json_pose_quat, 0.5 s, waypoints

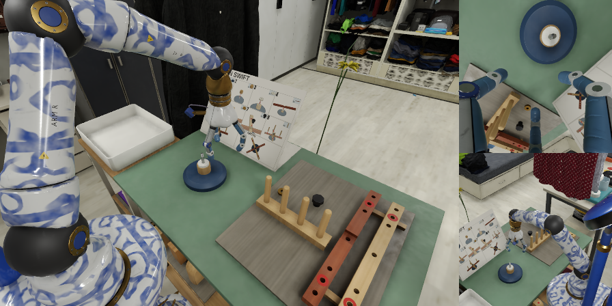R 510 52 986, -1 0 -100, 99 13 -1, 86, tips 0 -57 147, 42 24 147, -42 24 147. Base. Camera 127 -372 1419, 54 56 -63, 70 -72 -4
{"arm": {"position": [0.510, 0.052, 0.986], "rotation": [0.005, -0.658, -0.753, 0.004], "gripper": 0.086, "thumb": [0.000, -0.057, 0.147], "index": [0.042, 0.024, 0.147], "middle": [-0.042, 0.024, 0.147]}, "base": [0.000, 0.000, 0.000]}

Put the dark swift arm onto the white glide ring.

{"arm": {"position": [0.549, -0.097, 0.999], "rotation": [0.004, -0.450, -0.893, 0.002], "gripper": 0.060, "thumb": [0.000, -0.042, 0.147], "index": [0.032, 0.018, 0.147], "middle": [-0.032, 0.019, 0.147]}}
